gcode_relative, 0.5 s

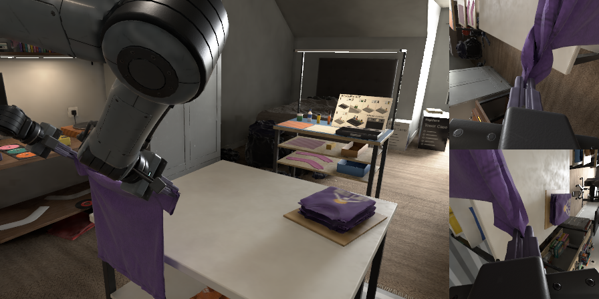R 449 -258 267, 76 0 -64, 64 0 76, 4. L 449 197 266, 77 0 -64, -64 0 -77, 3. Base. Camera -31 -773 577, 77 57 -29, 60 -80 1

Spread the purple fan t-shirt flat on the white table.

T1 G91 G1 X0.1 Y-0.7 Z-43.5 A0.0 B0.0 C0.0 S0.0
T2 G91 G1 X0.5 Y-0.5 Z-43.3 A0.0 B0.0 C0.0 S0.0
